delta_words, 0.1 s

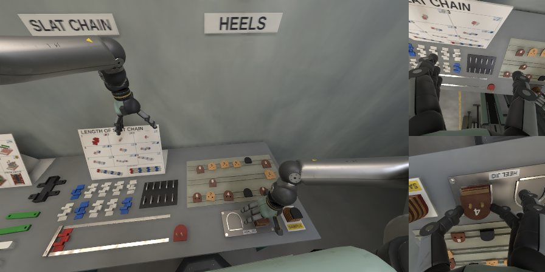R 260 682 193, 0 100 -1, -100 0 -5, 45, tips 0 -32 145, 23 78 145, 0 30 146, -23 82 144. L -301 395 466, 0 100 0, 99 0 14, 126, tips 0 76 145, 23 -74 147, 0 -74 147, -23 -74 147. Base. Camera 1542, 0 69 72, 100 0 0

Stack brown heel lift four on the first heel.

R down 13 close 15t500516496i500501500m500475492r500500500 L right 0 tipaway 0 B500500500
